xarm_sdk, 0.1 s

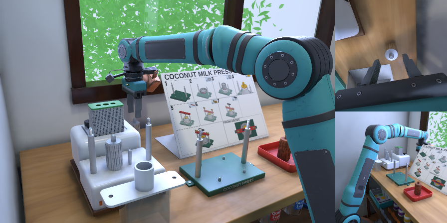R 842 192 936, 0 0 -100, 100 5 0, 54. Camera -53 550 1265, 83 -46 -32, -48 -88 2
arm.set_servo_cartesian([842.4, 191.6, 936.0, 179.9, 0.3, 92.8])
arm.set_gripper_position(419)

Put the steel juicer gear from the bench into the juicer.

arm.set_servo_cartesian([843.2, 191.4, 910.7, 179.9, 0.3, 92.8])
